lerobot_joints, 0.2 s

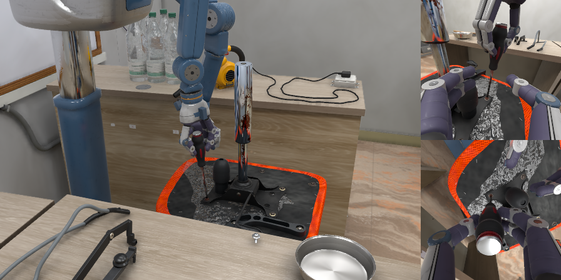R joints 110 -14 115 152 -14 158, 418 -158 821, 9 6 -99, 44 89 9, 25, tips 0 -24 145, 12 18 146, -12 18 146. L joints 65 -12 81 127 -88 -107, 391 -69 791, 40 -91 -13, -91 -41 0, 50, tips 0 34 145, 12 -33 147, -12 -33 147. Torso joints 839. Camera 831 -1193 1364, -31 85 -42, 94 34 -2
{"right_j1.pos": 109.8, "right_j2.pos": -14.4, "right_j3.pos": 115.2, "right_j4.pos": 152.5, "right_j5.pos": -14.4, "right_j6.pos": 157.6, "right_grip.pos": 20, "right_thumb_x.pos": 0.0, "right_thumb_y.pos": -24.1, "right_thumb_z.pos": 144.8, "right_index_x.pos": 11.5, "right_index_y.pos": 18.1, "right_index_z.pos": 146.1, "right_middle_x.pos": -11.5, "right_middle_y.pos": 18.0, "right_middle_z.pos": 146.1, "left_j1.pos": 65.0, "left_j2.pos": -11.9, "left_j3.pos": 81.3, "left_j4.pos": 127.0, "left_j5.pos": -88.1, "left_j6.pos": -106.9, "left_grip.pos": 40, "left_thumb_x.pos": 0.0, "left_thumb_y.pos": 34.1, "left_thumb_z.pos": 145.4, "left_index_x.pos": 11.5, "left_index_y.pos": -32.9, "left_index_z.pos": 146.6, "left_middle_x.pos": -11.5, "left_middle_y.pos": -32.9, "left_middle_z.pos": 146.5, "t1.pos": 839.2}

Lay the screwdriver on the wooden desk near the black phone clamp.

{"right_j1.pos": 109.6, "right_j2.pos": -14.3, "right_j3.pos": 114.8, "right_j4.pos": 151.5, "right_j5.pos": -14.2, "right_j6.pos": 135.1, "right_grip.pos": 8, "right_thumb_x.pos": 0.0, "right_thumb_y.pos": -0.9, "right_thumb_z.pos": 135.5, "right_index_x.pos": 11.5, "right_index_y.pos": -1.3, "right_index_z.pos": 138.6, "right_middle_x.pos": -11.5, "right_middle_y.pos": 0.0, "right_middle_z.pos": 139.1, "left_j1.pos": 65.0, "left_j2.pos": -12.0, "left_j3.pos": 81.3, "left_j4.pos": 127.0, "left_j5.pos": -88.0, "left_j6.pos": -106.8, "left_grip.pos": 40, "left_thumb_x.pos": 0.0, "left_thumb_y.pos": 34.4, "left_thumb_z.pos": 145.4, "left_index_x.pos": 11.5, "left_index_y.pos": -33.2, "left_index_z.pos": 146.7, "left_middle_x.pos": -11.5, "left_middle_y.pos": -33.3, "left_middle_z.pos": 146.5, "t1.pos": 839.0}
